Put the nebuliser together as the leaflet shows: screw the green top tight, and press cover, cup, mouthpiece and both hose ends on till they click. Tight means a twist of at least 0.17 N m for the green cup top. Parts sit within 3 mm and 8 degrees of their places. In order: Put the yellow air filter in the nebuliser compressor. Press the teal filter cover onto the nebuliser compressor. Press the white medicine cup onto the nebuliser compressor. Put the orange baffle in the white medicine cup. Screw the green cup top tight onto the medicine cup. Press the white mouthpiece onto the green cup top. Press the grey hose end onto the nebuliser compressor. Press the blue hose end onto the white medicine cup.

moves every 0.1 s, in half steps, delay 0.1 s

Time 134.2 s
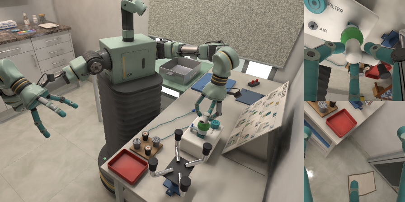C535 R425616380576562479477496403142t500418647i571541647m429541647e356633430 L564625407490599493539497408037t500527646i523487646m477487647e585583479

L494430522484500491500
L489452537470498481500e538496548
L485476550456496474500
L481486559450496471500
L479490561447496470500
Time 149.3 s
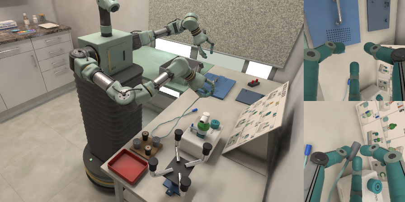C535 R579632459573567517525497403014t500485648i517510647m494509644e477622422 L594614550557582491582443492037t500527646i523487646m477487647e548591620

R486486477553548513500e495500494
R486486477551548515500e494496492
R486488477550548513500
R488488476550548513500
R487492475551548512500e493508495
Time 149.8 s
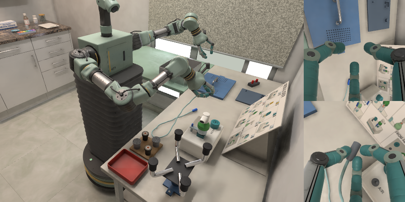C535 R577629454572567517490534407014t500485648i517510647m494509644e476622421 L594614549557582491582443492037t500527646i523487646m477487647e548591620

R487494475553548513500e491504492
R487496475551548515500e492502494
R487496475551550515500e494496492
R487496475551550515500e495498494
R487498475550550513500
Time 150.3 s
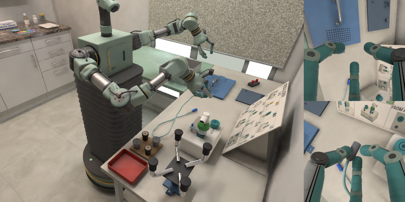C535 R575629449571568517456562435014t500485648i517510647m494509644e474622419 L594614549557582491582443492037t500527646i523487646m477487647e548591620

R485498476550548513500
R485498476550548513500e492506494
R487498475551548515500e491502492
R487498475551550515500
R488500476551550515500e495506497
